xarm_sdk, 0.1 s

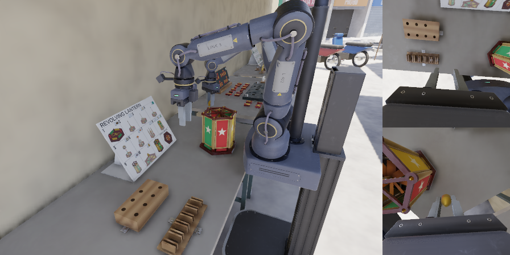R 447 -182 1027, 0 -1 -100, 86 -51 1, 24. L 342 349 1147, 0 0 -100, -1 -100 0, 35. Base. Camera 8 988 1460, 40 -81 -43, -90 -43 -2
right.set_servo_cartesian([447.0, -181.6, 1026.5, 179.7, 0.3, 59.6])
right.set_gripper_position(188)
left.set_servo_cartesian([341.7, 348.7, 1146.9, -179.9, 0.0, -0.3])
left.set_gripper_position(272)
base.move(0.0, 0.0, 0.0)

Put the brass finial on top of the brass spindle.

right.set_servo_cartesian([419.4, -143.9, 1050.7, 179.8, 0.3, 68.3])
right.set_gripper_position(3)
left.set_servo_cartesian([341.7, 348.6, 1146.8, -179.9, 0.0, -0.3])
base.move(0.1, -0.1, 0.0)
